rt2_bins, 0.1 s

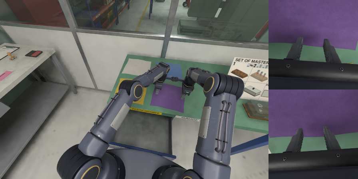R 623 -258 895, 0 1 -100, 100 -9 0, 44. L 639 -70 895, 0 0 -100, -100 9 0, 44. Base. Head 10 50. Camera 51 12 1586, 63 11 -77, 17 -98 0

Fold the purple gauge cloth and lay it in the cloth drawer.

0 128 128 123 128 128 128 154 129 128 123 128 128 128 154 128 128 128 128 128
